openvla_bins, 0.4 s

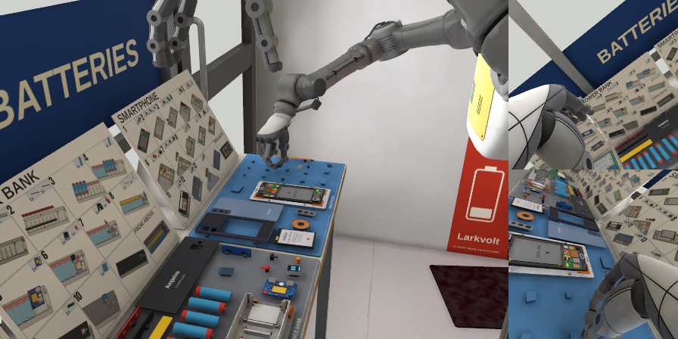R 64 -8 1360, 10 95 29, -74 26 -62, 0, tips 18 40 123, 19 61 124, 7 48 68, -11 46 61. L -36 -127 540, 1 90 43, 96 11 -25, 104, tips 9 10 133, 25 -112 135, 6 -113 135, -11 -113 131. Base. Camera 1464, -1 -90 -43

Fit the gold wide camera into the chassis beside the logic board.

126 128 118 128 143 135 0 128 128 128 128 128 128 128 128 128 128 128 128 128 128 128 128 128 128 255 128 128 128 128 128 128 128 128 128 128 128 128 128 128 128
